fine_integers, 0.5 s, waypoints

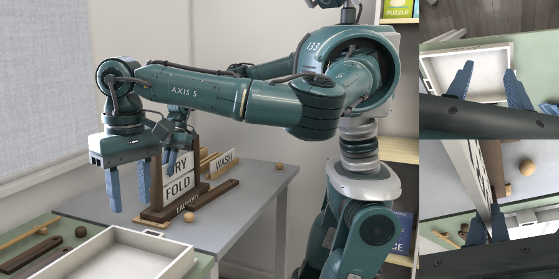R 531 -26 135, 15 40 -91, -94 35 0, 8. L 469 514 279, -1 1 -100, 65 76 0, 45. Base. Camera 257 1142 560, 12 -96 -26, -99 -12 -2
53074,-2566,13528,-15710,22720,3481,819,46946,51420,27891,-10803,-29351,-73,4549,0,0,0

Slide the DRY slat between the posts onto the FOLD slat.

53122,-2548,12591,-15701,22723,3425,19,46944,51401,27911,-10803,-29352,-71,4549,0,12,1
